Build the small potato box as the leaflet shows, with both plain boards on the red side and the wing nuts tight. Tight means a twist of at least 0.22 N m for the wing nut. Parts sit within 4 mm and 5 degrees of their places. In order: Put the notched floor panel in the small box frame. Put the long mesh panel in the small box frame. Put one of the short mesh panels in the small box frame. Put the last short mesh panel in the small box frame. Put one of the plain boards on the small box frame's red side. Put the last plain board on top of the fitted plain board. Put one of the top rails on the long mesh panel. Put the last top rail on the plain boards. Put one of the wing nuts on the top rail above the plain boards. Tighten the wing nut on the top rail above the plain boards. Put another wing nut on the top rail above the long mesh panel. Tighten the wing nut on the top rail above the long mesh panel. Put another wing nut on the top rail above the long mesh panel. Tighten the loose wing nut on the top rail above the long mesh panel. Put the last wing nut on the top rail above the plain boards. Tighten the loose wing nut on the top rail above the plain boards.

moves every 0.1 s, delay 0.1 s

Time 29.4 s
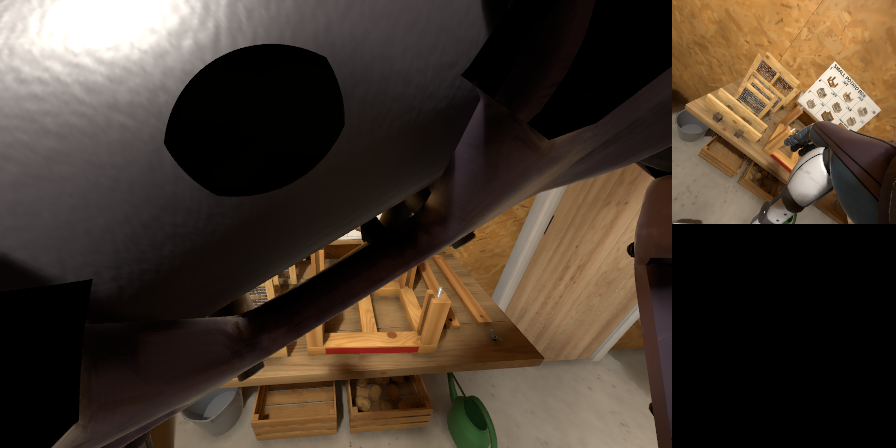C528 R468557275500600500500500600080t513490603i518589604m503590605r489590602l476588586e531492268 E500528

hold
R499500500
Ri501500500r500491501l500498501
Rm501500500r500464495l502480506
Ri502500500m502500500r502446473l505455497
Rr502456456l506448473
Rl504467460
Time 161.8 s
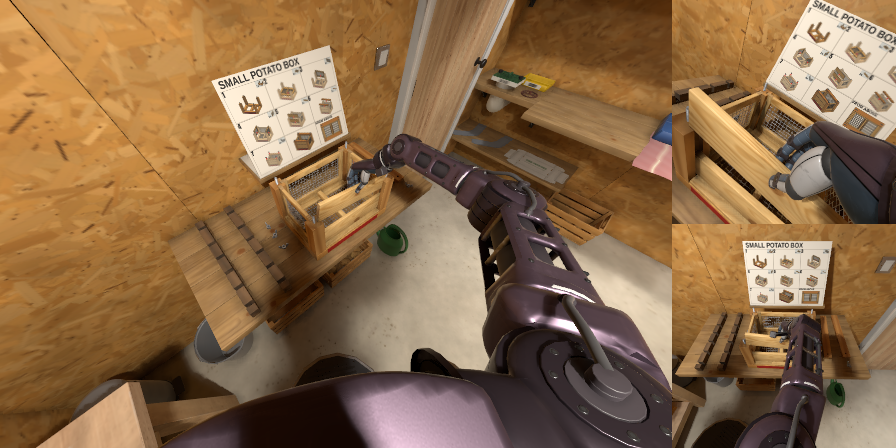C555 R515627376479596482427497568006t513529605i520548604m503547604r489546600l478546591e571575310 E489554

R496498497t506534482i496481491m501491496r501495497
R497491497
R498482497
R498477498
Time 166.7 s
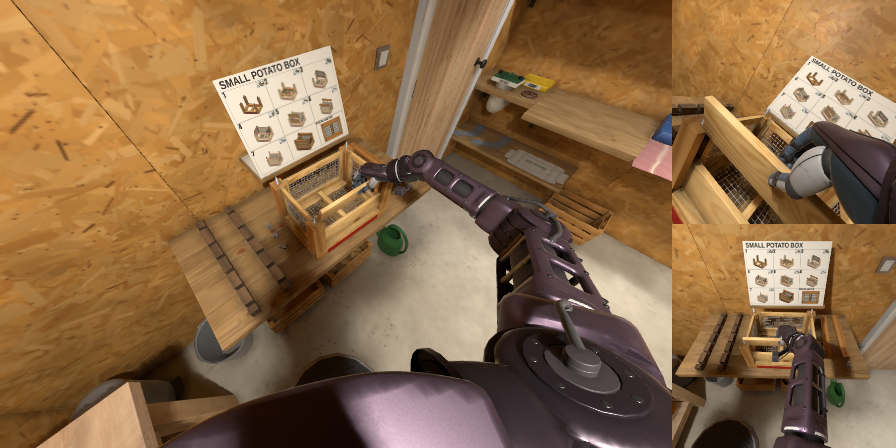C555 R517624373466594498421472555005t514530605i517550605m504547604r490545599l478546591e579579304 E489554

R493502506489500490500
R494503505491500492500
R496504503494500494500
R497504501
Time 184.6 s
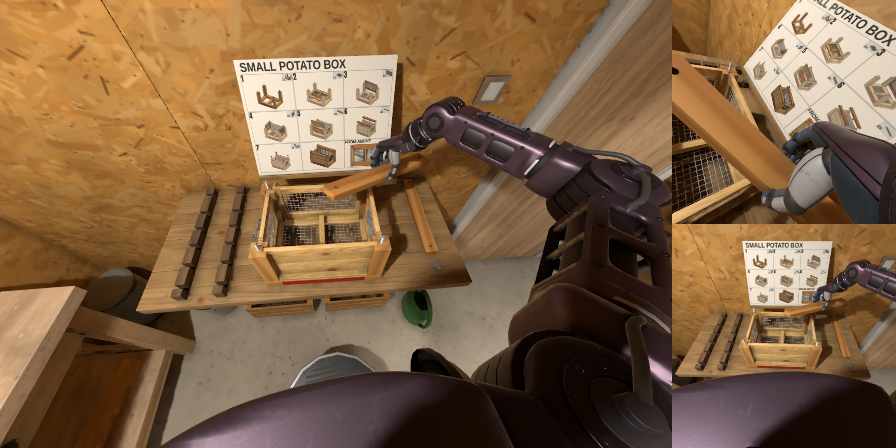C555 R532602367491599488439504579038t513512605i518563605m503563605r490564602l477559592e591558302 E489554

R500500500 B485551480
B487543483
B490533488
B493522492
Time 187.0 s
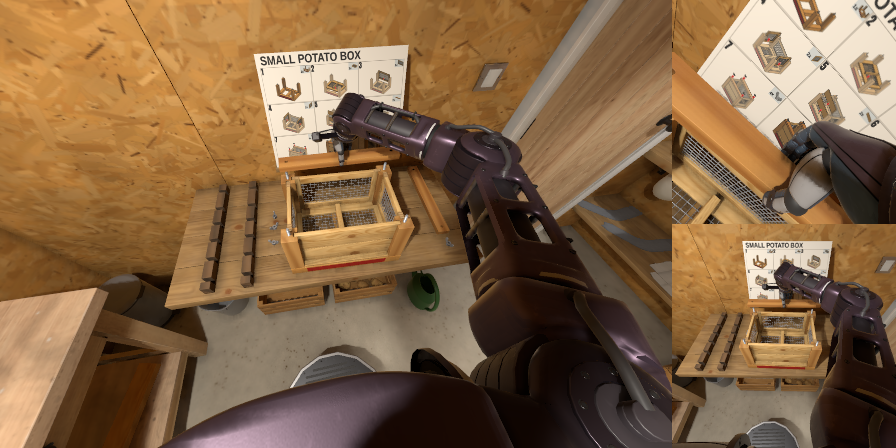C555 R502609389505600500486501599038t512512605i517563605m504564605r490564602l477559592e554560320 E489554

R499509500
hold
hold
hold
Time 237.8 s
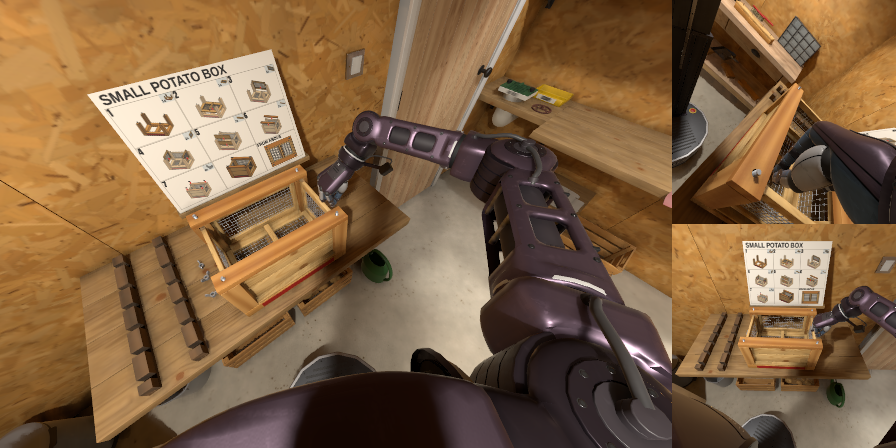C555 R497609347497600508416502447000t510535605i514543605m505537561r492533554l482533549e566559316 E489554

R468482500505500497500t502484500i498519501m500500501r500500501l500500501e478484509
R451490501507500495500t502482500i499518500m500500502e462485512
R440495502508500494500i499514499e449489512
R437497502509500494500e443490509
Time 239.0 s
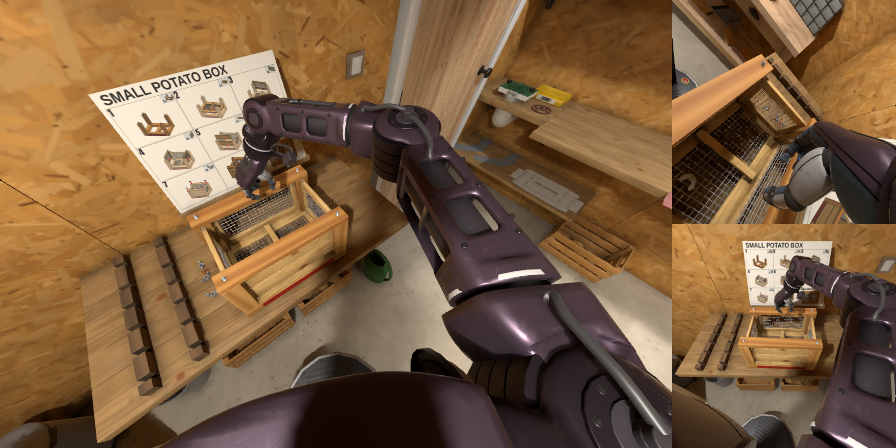C555 R455604350512595528417525449020t512516605i513562605m505536562r492533555l482533550e525550321 E489554

R500499499
R500500498t500504500i500498500
R504501493499502500500t500506500i500495500
R510503487498506500500t500506500
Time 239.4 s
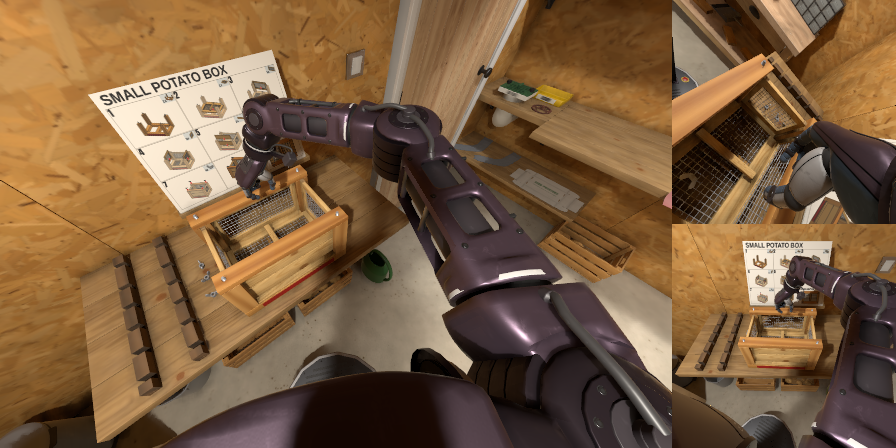C555 R456604349512595528417525451016t513519605i513560605m505536562r492533555l482533550e527550321 E489554

R513504486497507499500t500502500i500497500
R511503487497506499500t500505499i500495499m500500499
R506502491t500501500i500499500m499500500
Rt500506499i500495499m500500499r500500499
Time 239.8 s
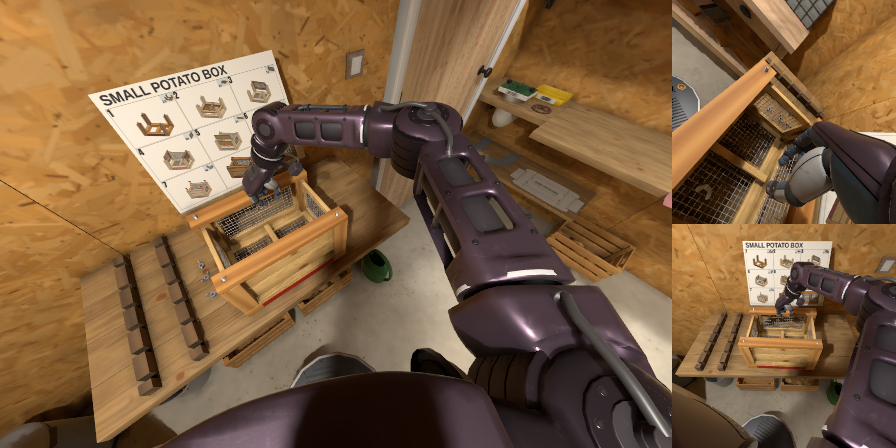C555 R460606344515596523413524457009t513524604i513556605m505536562r492533555l482533550e533549322 E489554

R499500499500501500500t500499500i500501500m500500501r499500500
hold
Ri500502501r500500501
hold
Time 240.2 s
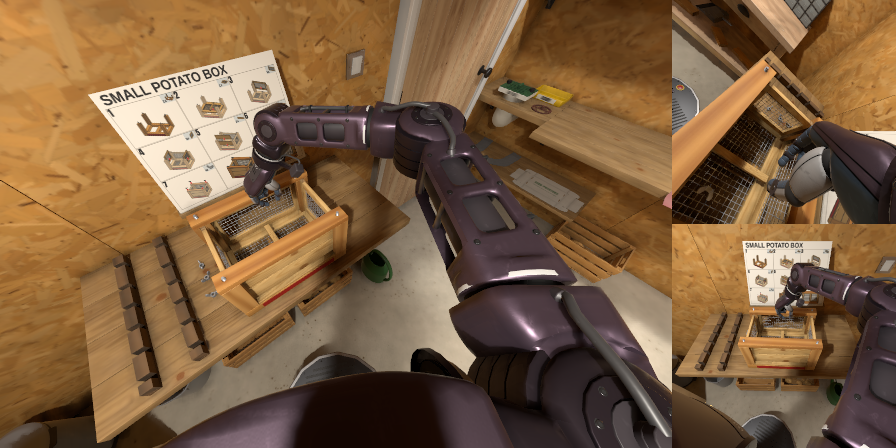C555 R460606344515596523413524458010t513523604i513556605m505536563r491533555l482533550e533549322 E489554

B504497507
B513492522
B523486540
B530482552
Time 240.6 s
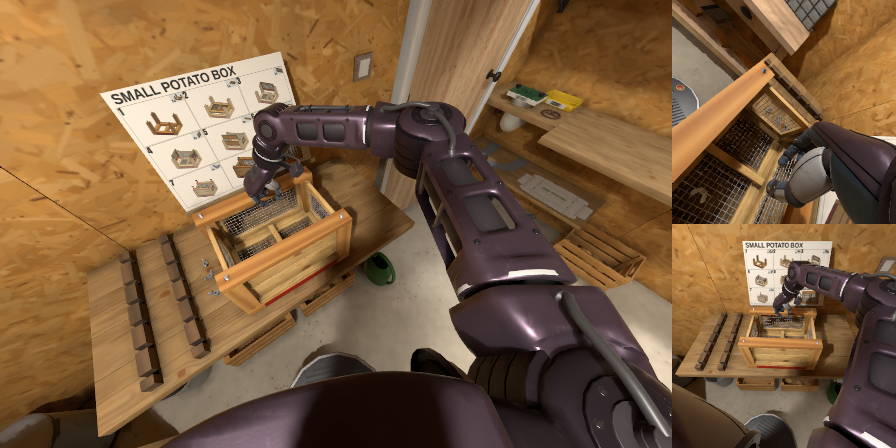C554 R460605345515596524413524458010t513523604i513556606m505536563r492533556l482533550e533550324 E489554

B532481556
B528483549
B521487537
R497498493 B510493518
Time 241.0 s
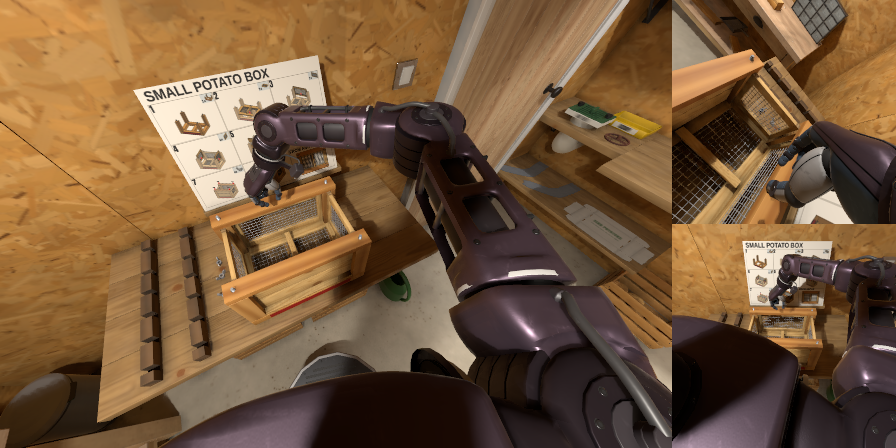C555 R460606343515596523413524457010t513523604i513556606m505536563r492533556l482533550e533549319 E489554

hold
hold
hold
hold
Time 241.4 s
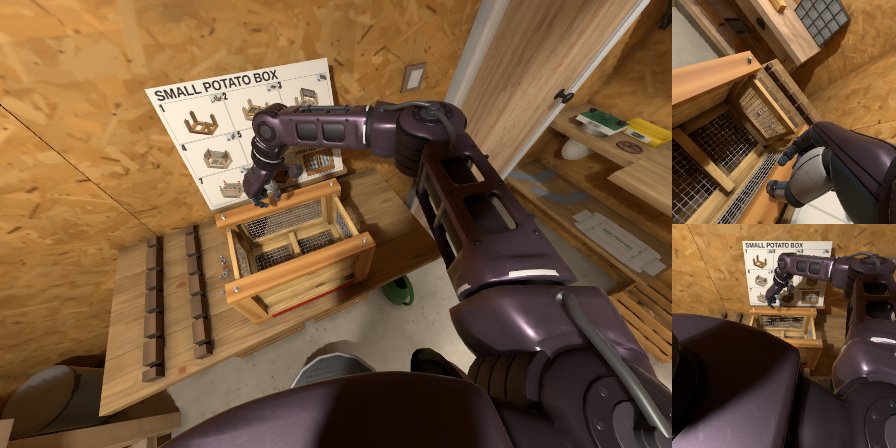C555 R460606344515596524413524458010t513523604i513556606m505536563r492533556l482533550e533549323 E489554

hold
hold
hold
hold
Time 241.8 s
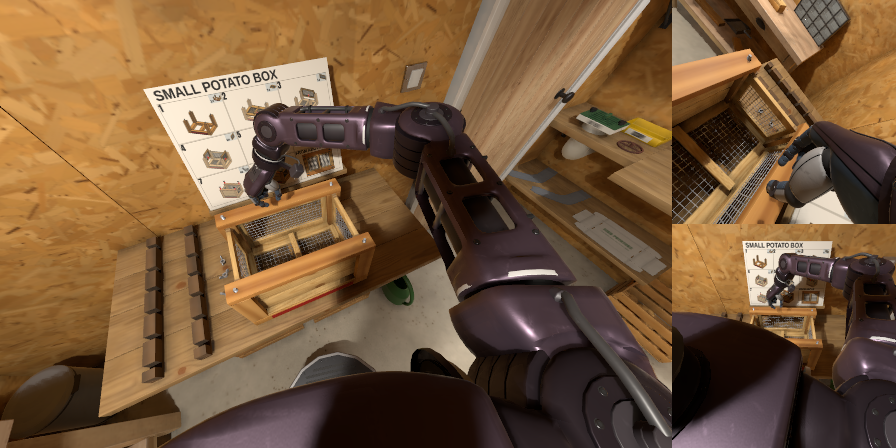C555 R460606344515596523413524458010t513523604i513556606m505536563r492533556l482533550e533549322 E489554

R511502489495503497500
R524506479489506493500
R536508470484508490500
R542511465481510489500
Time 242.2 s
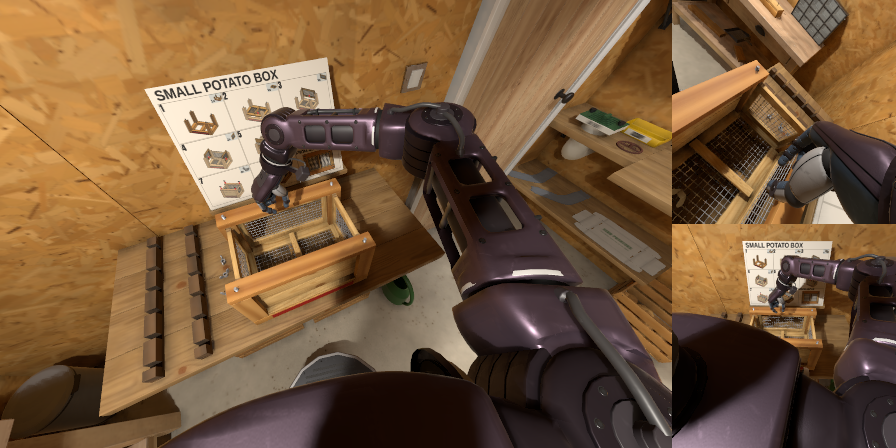C555 R470608336525597508412526461010t513523604i513556606m505536563r492533556l482533550e540550322 E489554

R540520471483509490500e525510499
R533530483487507492500e519514498
R522536495e511520498
R512538505498501498500e502522498
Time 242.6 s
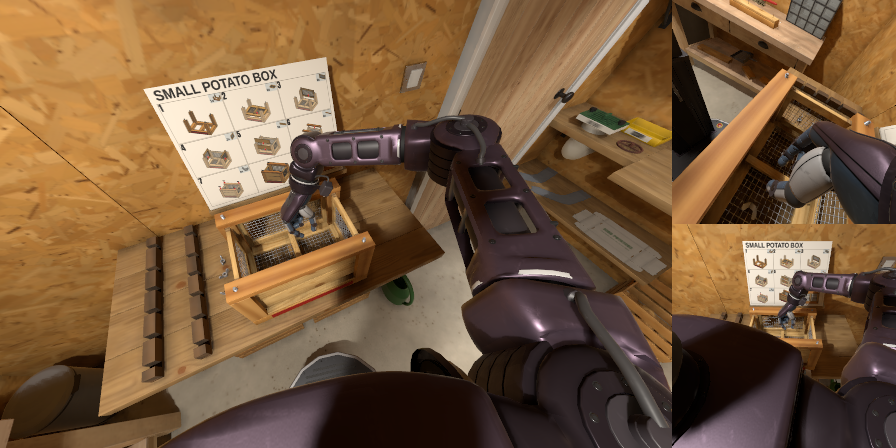C555 R484620328535593487411529465010t513523604i513556606m505536563r492533556l482533550e548556321 E489554

R508539509e499523497
R508539509500500500500e497523497
R509538509e496521497
R509536509
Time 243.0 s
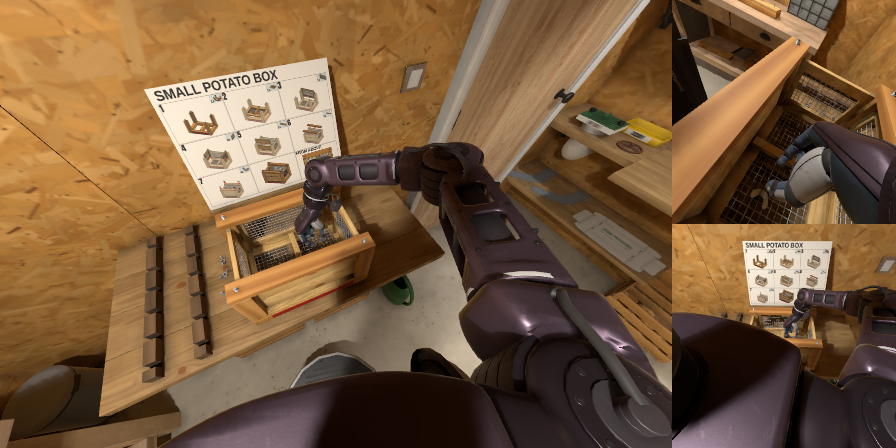C555 R489638333535592486411529465010t513523604i513556606m505536563r492533556l482533550e547566320 E489554

R507529507
R504521505
R502511502
hold
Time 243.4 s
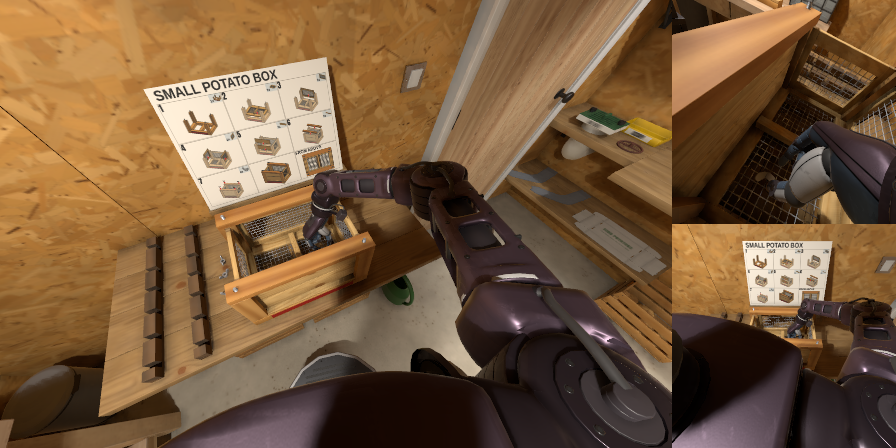C555 R491647335535592486411529465010t513523604i513556606m505536563r492533556l482533550e545573319 E489554

hold
hold
R499510498500502501500t500501500i500498499
R499520498499504503500t500505499i500493498m500500499r500500499
R500521498499504503500t500501500i500499500
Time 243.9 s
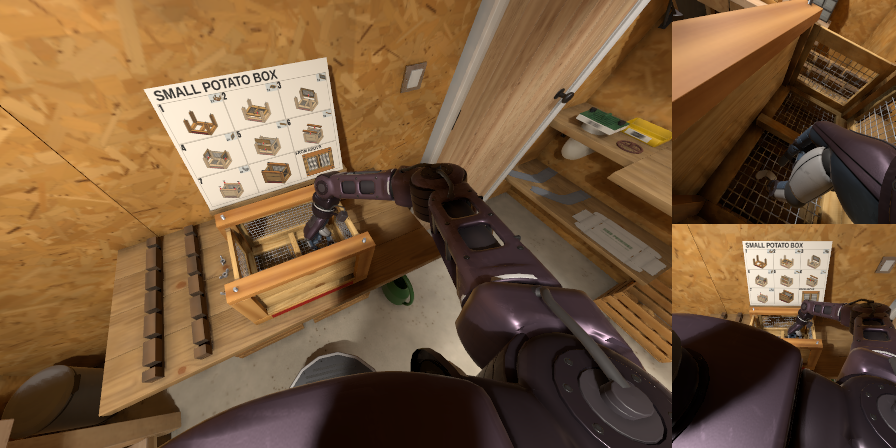C555 R491651335534593485410527466009t513523604i513555605m505536563r492533556l482533550e545576318 E489554

R500518498t500504499i500497499
R499514498t501507498i501494498m500500498r500500498l500500498
R499511499t501510497i501490497m500500497r500500497
R499506499i501492498l501500498
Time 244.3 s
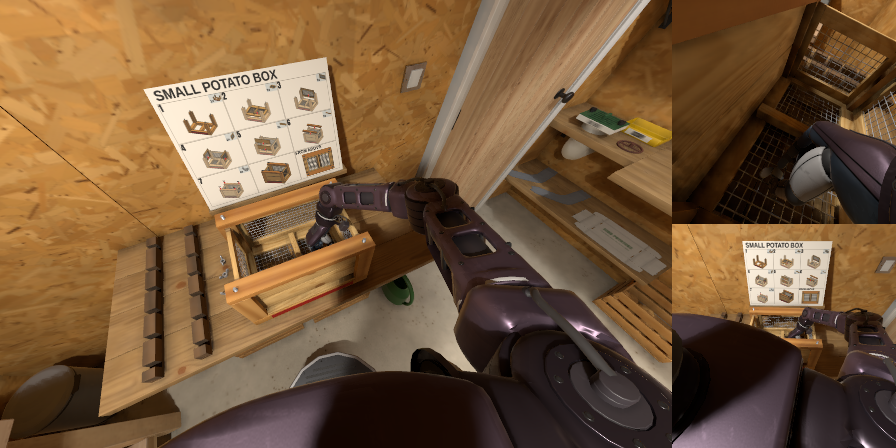C555 R491658335531594483408525469000t513530603i514549603m505536561r492533554l482533549e543581316 E489554

Rm500500497r500500498l501500498
Rt499492503i498509503m500500502r500501503l500500502
Ri498511504m500500502l500500502
Ri498513504
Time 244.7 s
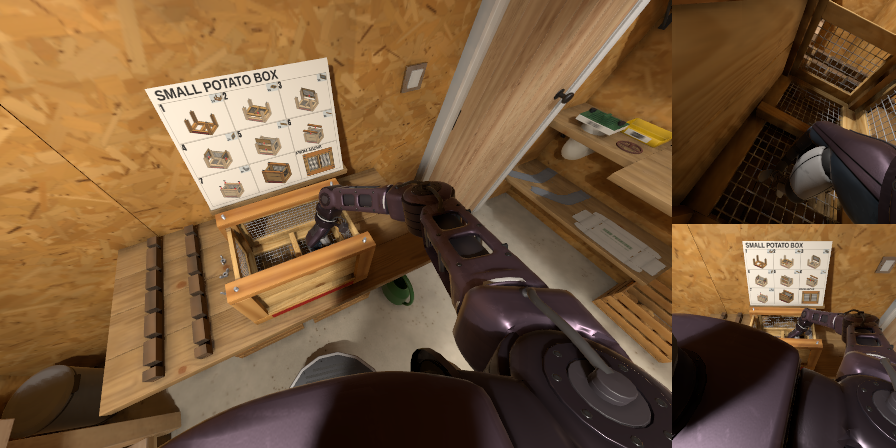C555 R491658335531594484408525469000t513531603i514546603m505536559r492534554l482533548e543581316 E489554

Ri499511503m500500502r500500501l500500501
R499497499i500501500
R499493499i500497499
R499492499i500496499
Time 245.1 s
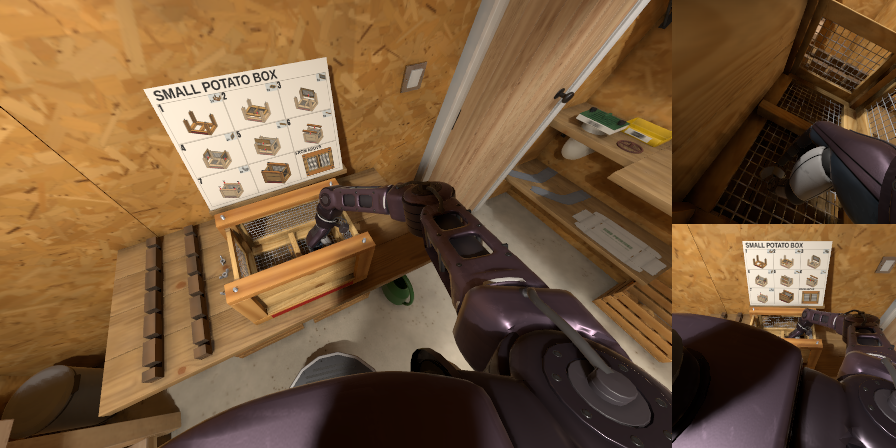C555 R491658335531594484408525469008t513526605i513557606m505536562r492534556l482533550e544580316 E489554

R499493499
R499496498
R499498498
hold
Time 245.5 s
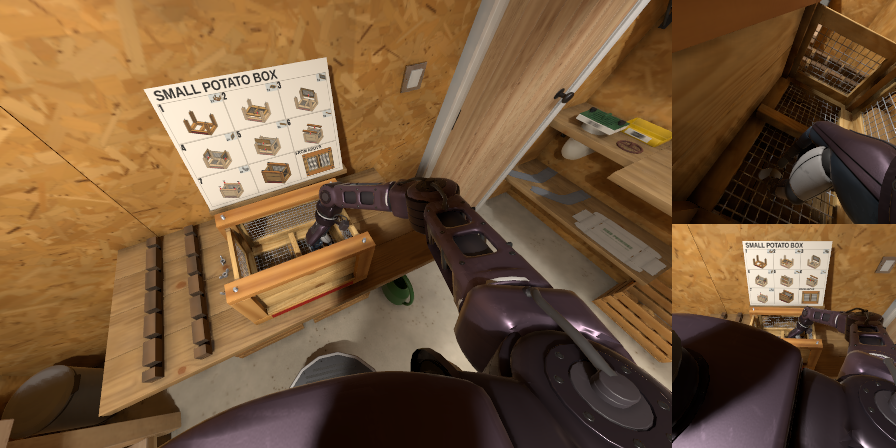C555 R491656335531594484408525469007t513525605i513554606m505536562r492534556l482533550e545579317 E489554

hold
Rt500498500i500502500
hold
Rt500498500
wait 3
R499501499500501500500
R500503499
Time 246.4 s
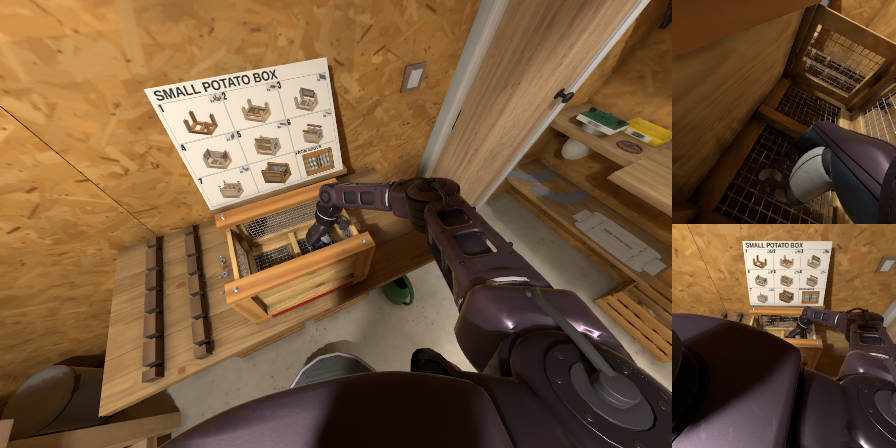C555 R491656335531594483408525469010t512523605i513555606m505536562r492534556l482533550e545579316 E489554

R501504499
R500504499
R499504499
R499504499
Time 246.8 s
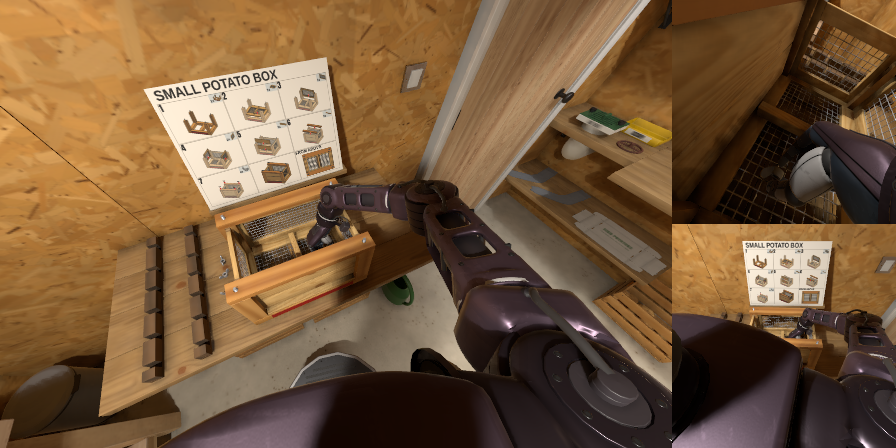C555 R492658335531594483408525469010t512523605i513555606m505536562r492534556l482533550e544581316 E489554

R499504499
R499504499
R499503499
R499502499
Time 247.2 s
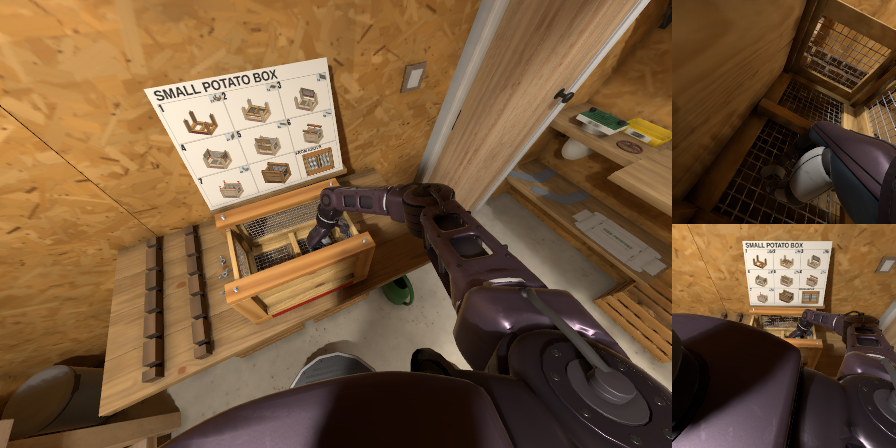C555 R492660335531594483408525469010t512523605i513555606m505536562r492534556l482533550e543582315 E489554

R500502499e498498501
hold
R499499499
hold
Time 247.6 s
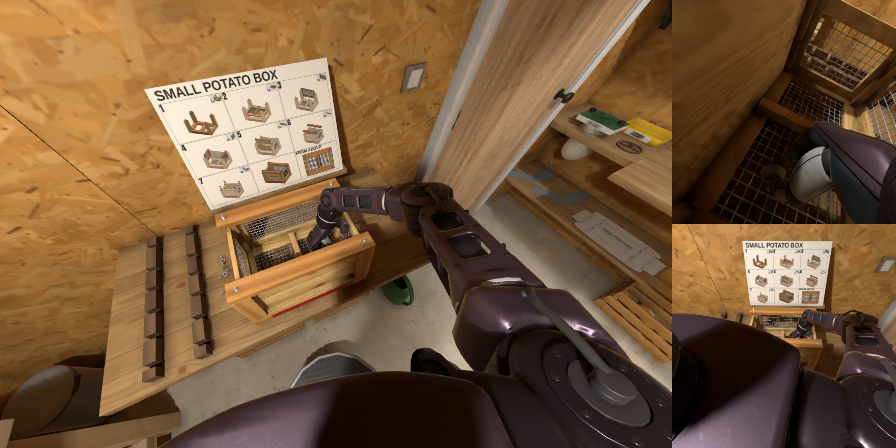C555 R492660335531594483408525469010t512523605i513555605m505536562r492534556l482533550e543581316 E489554

hold
hold
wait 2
R499500498t500506500i500494500
hold
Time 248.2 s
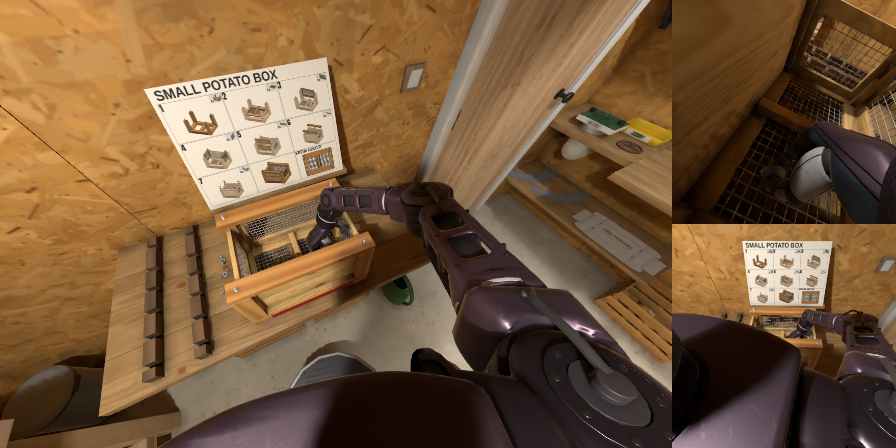C555 R492660335531594483408525469008t512524605i513554606m505536562r492534556l482533550e543581316 E489554

Rt500506500i500494500
R499499498t500505500i501494500
Rt500505500i501494500
Rt500503500
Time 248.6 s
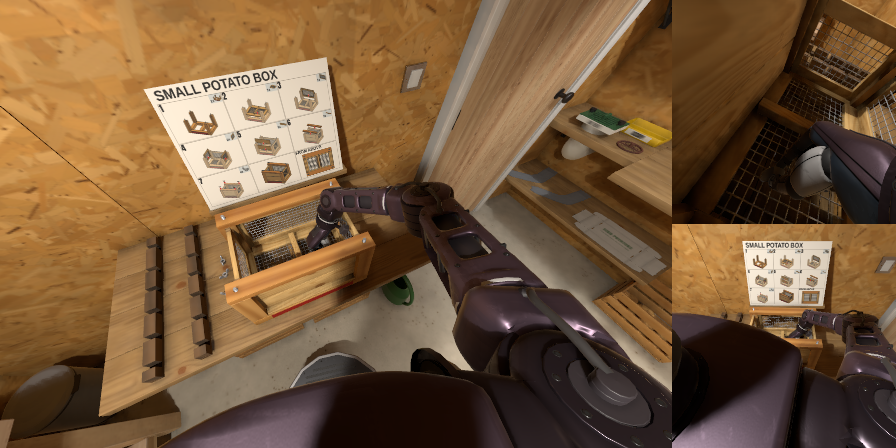C555 R492660335531594483408525469000t512530605i513548606m505536562r492534556l482533550e543581316 E489554

R500498499t501507497i501493497r500500499
R500497499t502512495i502488494m500500498r500500497l500500498
R499493499t502516493i503485493m500500497l501500498
R499490499
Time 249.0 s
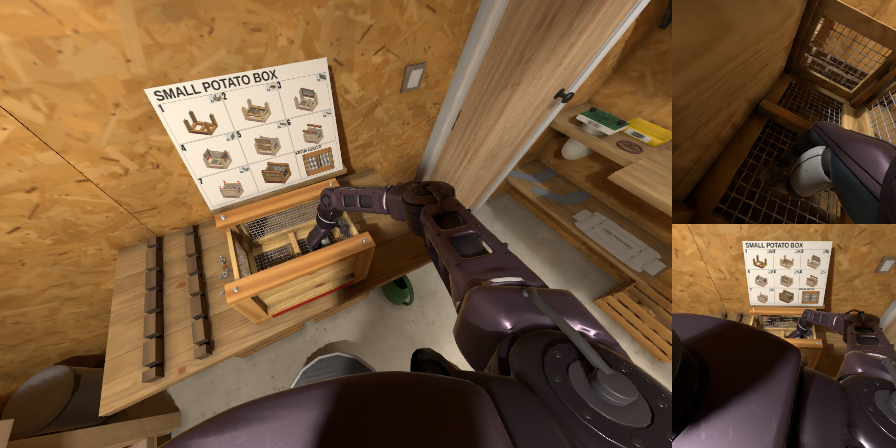C555 R492658335531594483408525469000t513532604i516545605m505536560r492534553l482533548e544580316 E489554

R499488499m500500497r500500498l501500498
R499487498m500500497r500500498
R499490498r500500498l500500498
Rt504512496m500500497r500500498l500500498
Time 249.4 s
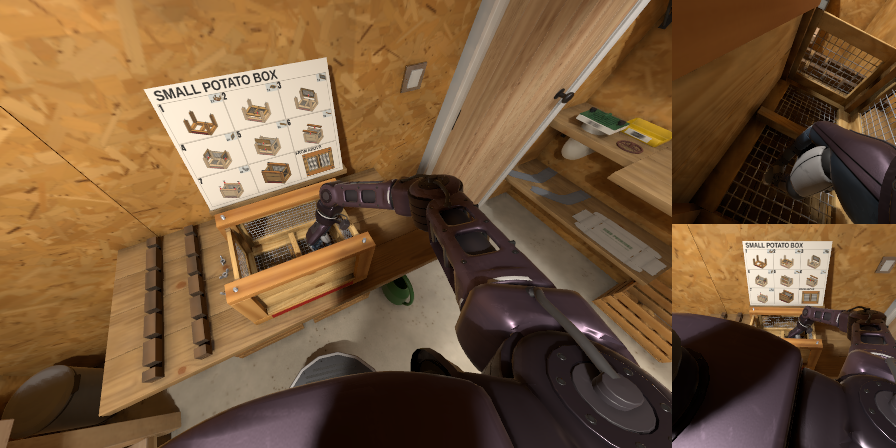C555 R492654335531594483408525470000t511533603i517545605m505536557r492534551l483533546e546577317 E489554

hold
Rt505512495m500500498r500500498l500500498
R499500499
Rt505513495m500501498r499501498l500501499
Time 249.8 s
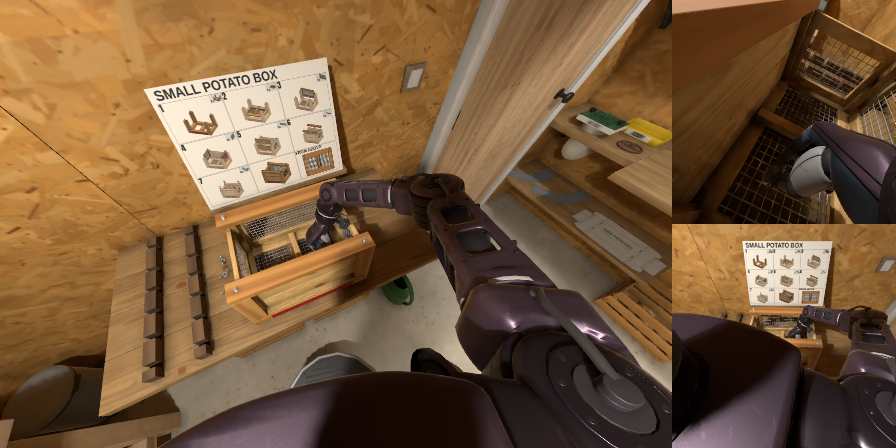C555 R492654335531594483408525470000t513533603i517545605m505536554r492534549l482533544e546577317 E489554

R499491498
R498477497
R494462495
R489450490500498499500t504513495i499487494r500501499l500501499
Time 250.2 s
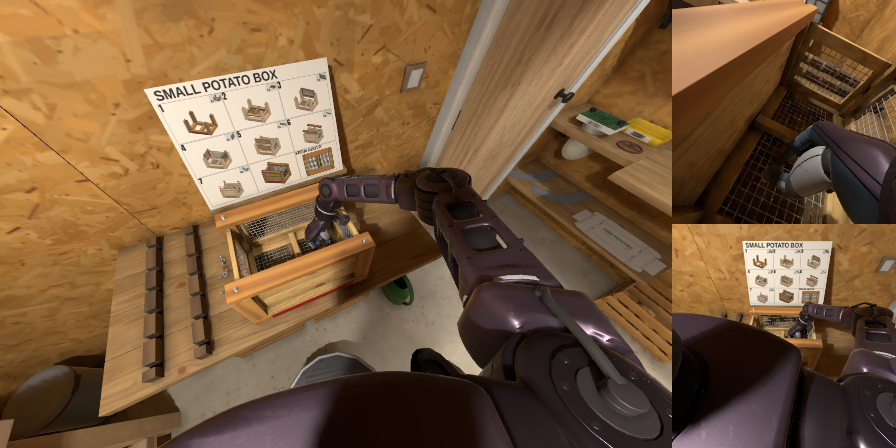C555 R491645334531594484408525470000t513533604i517545605m505537553r491535548l482534544e549572318 E489554

R486443486500497498500
R485442485500498498500
R487444485501496501500e503468504
R492446485502492506500e511469501
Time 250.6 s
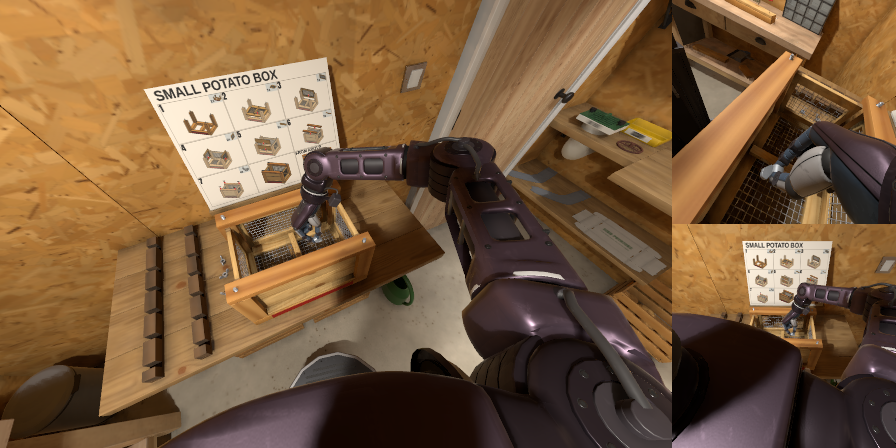C555 R485617327532594488410525464000t514532604i516545605m505537553r492535547l482535543e551558321 E489554

R501459487504489512500e522482497
R510478490505488518500
R514492494505488518500
R512498496504491514500t504514495r500501500
